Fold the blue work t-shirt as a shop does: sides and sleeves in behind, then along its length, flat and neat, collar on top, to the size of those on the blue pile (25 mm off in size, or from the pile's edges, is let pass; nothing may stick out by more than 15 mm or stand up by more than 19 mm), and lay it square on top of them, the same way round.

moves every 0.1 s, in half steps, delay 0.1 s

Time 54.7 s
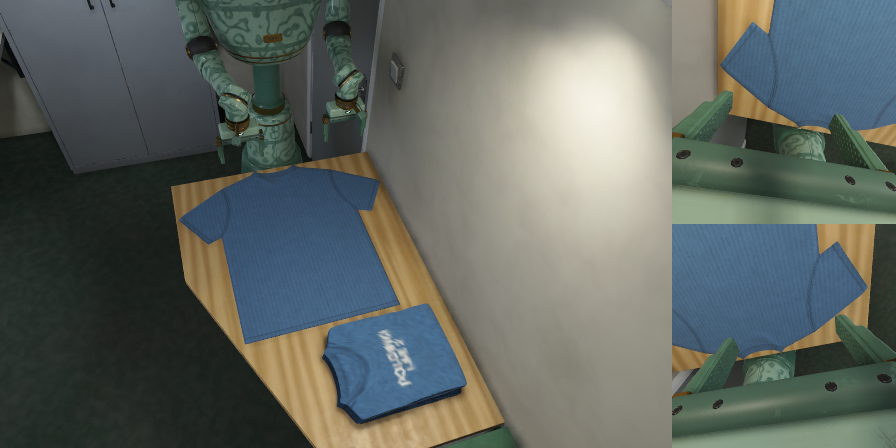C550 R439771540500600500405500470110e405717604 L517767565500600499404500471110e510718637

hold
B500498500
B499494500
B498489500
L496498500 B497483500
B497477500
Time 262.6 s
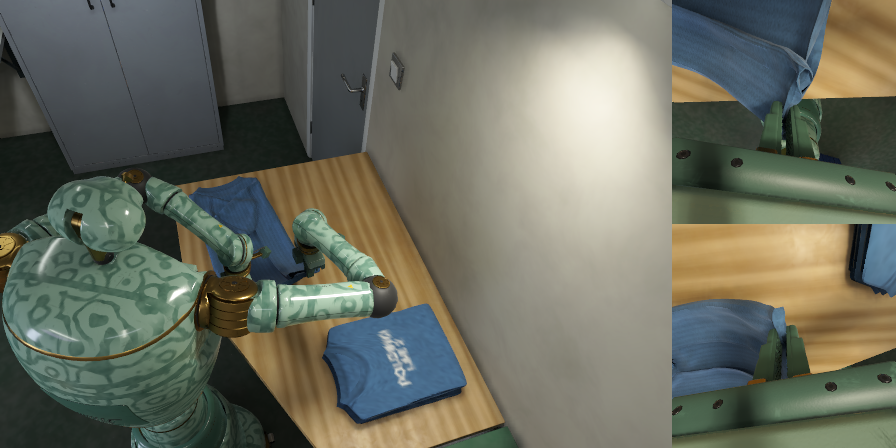C550 R493805457500600499542499409008e532737397 L447805435499600500542500409007e385728466

R498478501 L499478503
R497470504 L497472504
R497468504 L498466501
R499464503 L499462503
R499462503 L497462504
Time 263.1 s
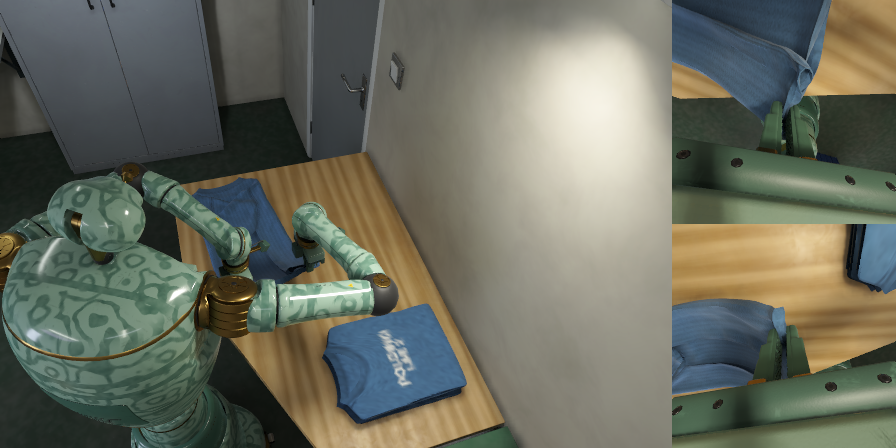C550 R493798458500600500542500409008e532736398 L447798436500600500543500409007e384724467

R497462504 L497464504
R497466504 L497466504
R497470504 L499470503
R498476501 L498476501
R498486501 L498486501
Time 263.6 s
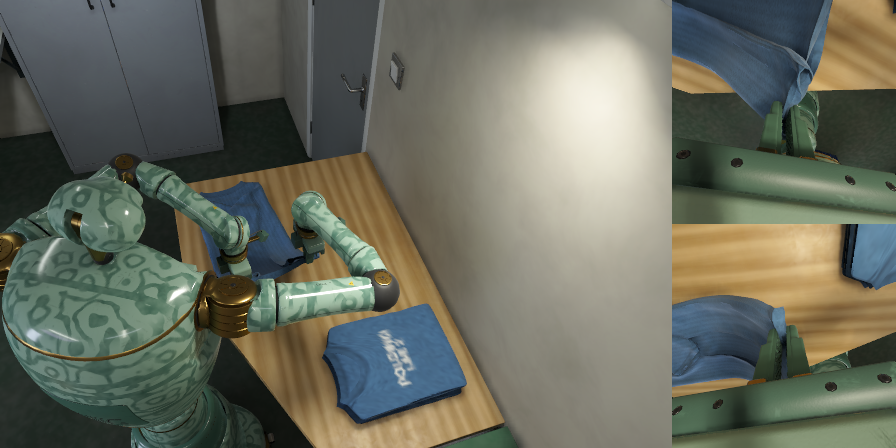C550 R492789459500600500542500409008e532733399 L447789437500600500543500409007e383718468

L499494498
hold
hold
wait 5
B502501500
B505503500
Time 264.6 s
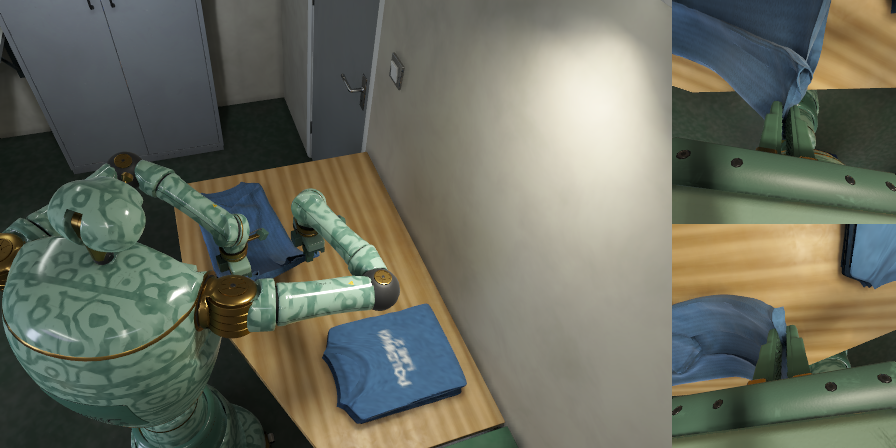C550 R492788459500600499542499409008e532732399 L447788437500600500543500409007e383717468

L498500501499500498500 B507505500
B510507500
L498498501 B514509500
B517510500
B519512500
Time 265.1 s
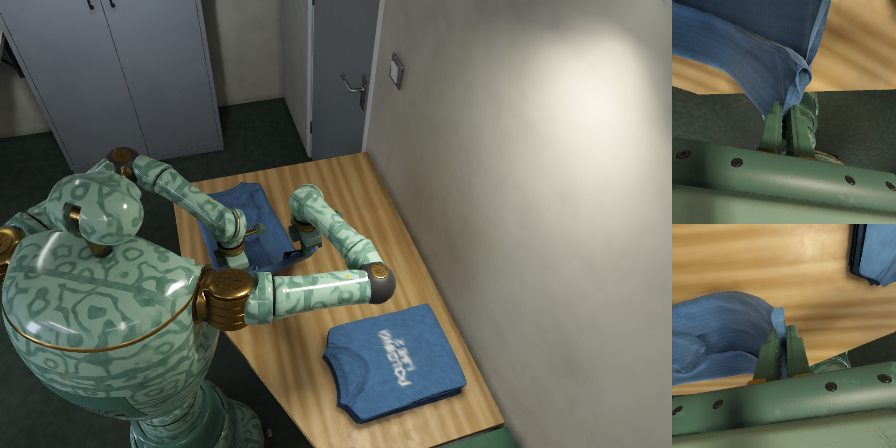C550 R490788464500600500542500409008e530732404 L445788442501600500542499409007e380717473

B522514500
B524515500
B526517500
B527518500
B529518500
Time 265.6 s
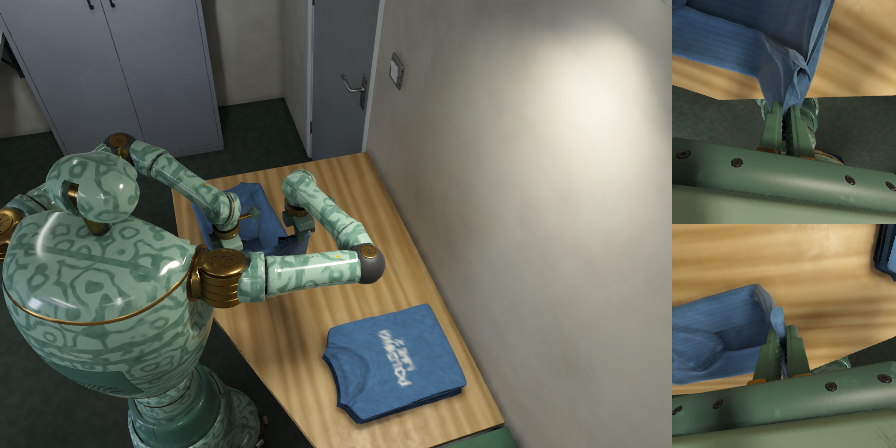C550 R485788478500600500542500409008e525732417 L439788456501600500543499409007e375717487

B530519500
B530520500
B531520500
B531519500
B530519500
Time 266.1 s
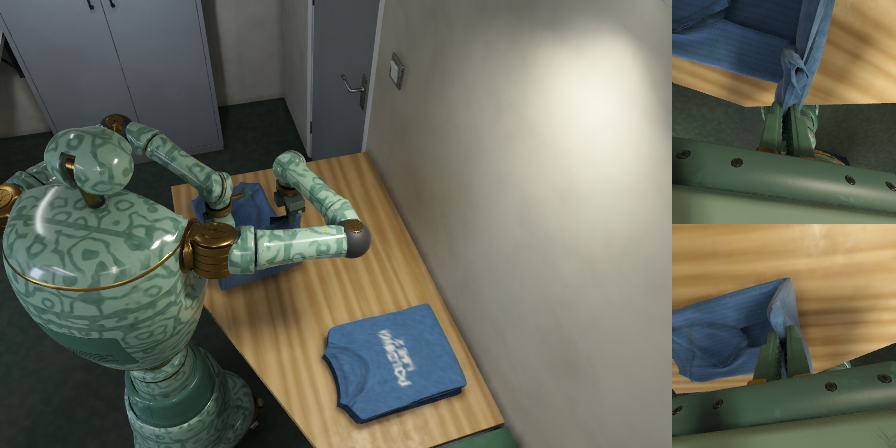C550 R478788496500600499542499409008e517732435 L432788474501600499543499409007e368717504

B529519500
B529519500
B528518500
B526517500
B524515500
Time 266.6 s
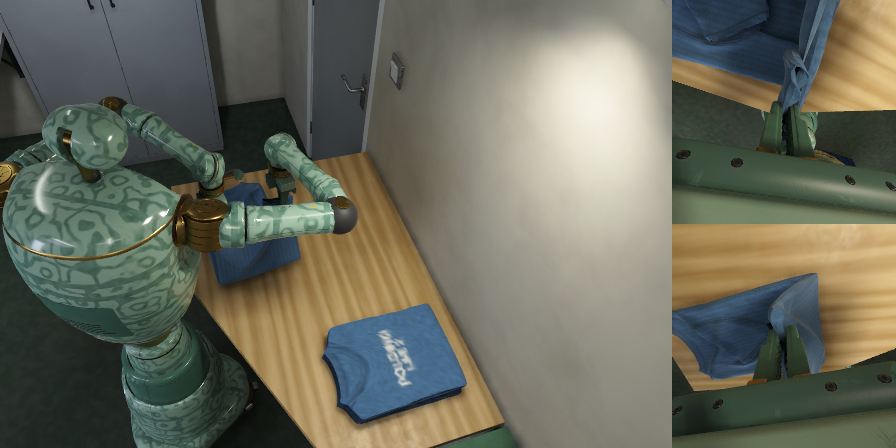C550 R470788513500600499542499409008e510732453 L425788491501600499543499409007e361717522

B522514500
B520513500
R499498498 B517511500
B514509500
B511507500
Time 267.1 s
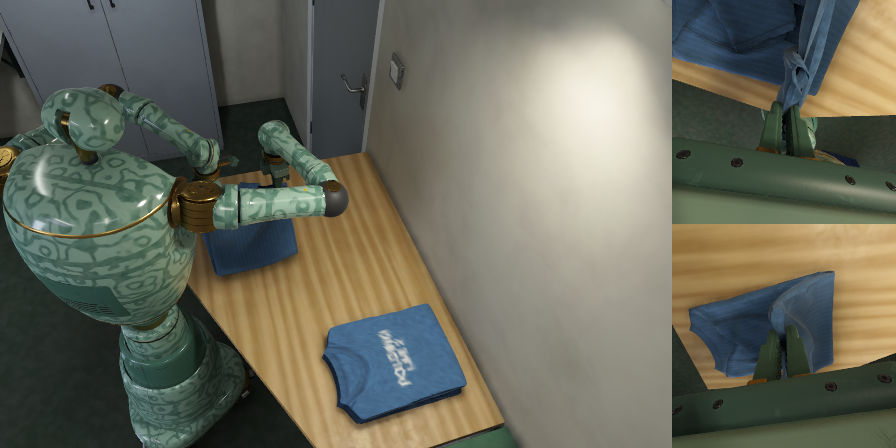C550 R465788526500600499542499409008e505732465 L420788504501600499543499409007e356717535

B509505500
B505503500
B502502500
hold
hold
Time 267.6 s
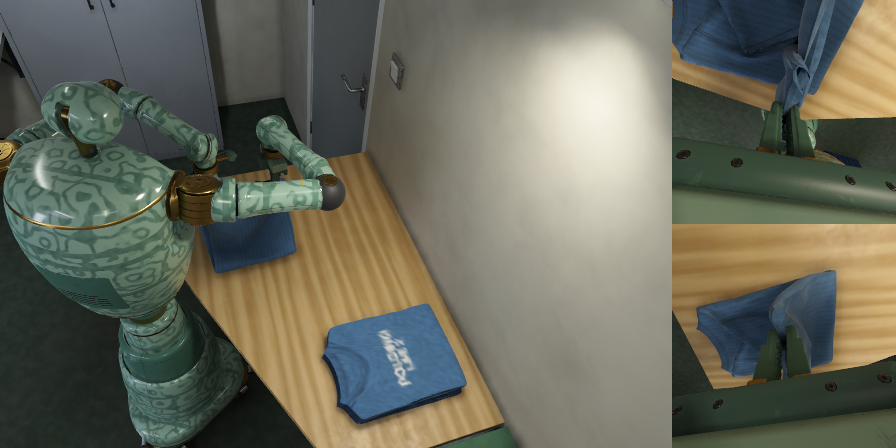C550 R464788530500600499542499409008e504732470 L418788508501600499543499409007e354717539

hold
hold
hold
hold
hold
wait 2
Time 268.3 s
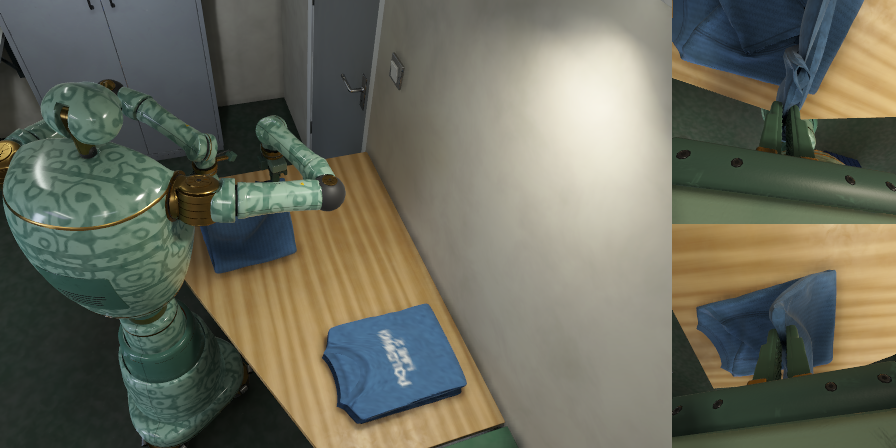C550 R464788530500600499542499409008e504732470 L418788508501600499543499409007e354717539

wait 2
R494506512497500499500 L493506512497500499500
R489514523496500497500 L487516524496500497500
R482520533495500498500 L481522535495500498500
R480526536494500496500 L479526541494500496500
R480530538494500496500 L479530541492500497500
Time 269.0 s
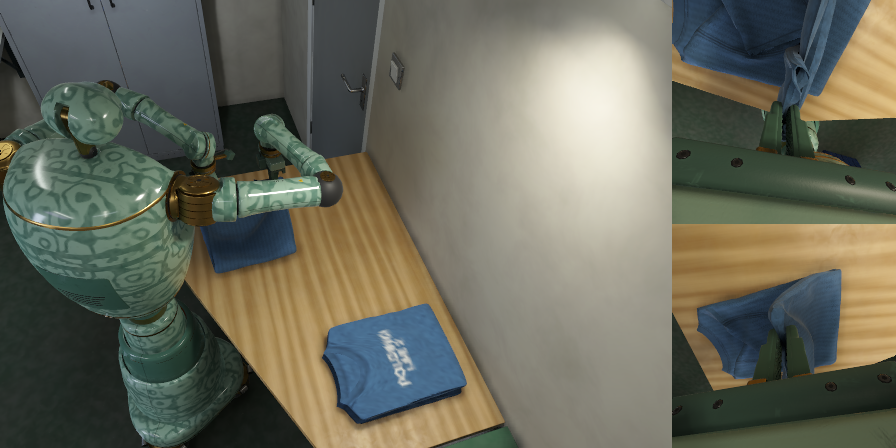C550 R462791534501600497542497409008e502734476 L416791513502600497542497409007e350720542

R479532541492500497500 L478534543492502497500
R478536543491500495500 L477538546492502497500
R478540543493500494500 L477540544491500495500
R479542541494500496500 L478542543493500494500
R480544538492500497500 L479544541493500494500
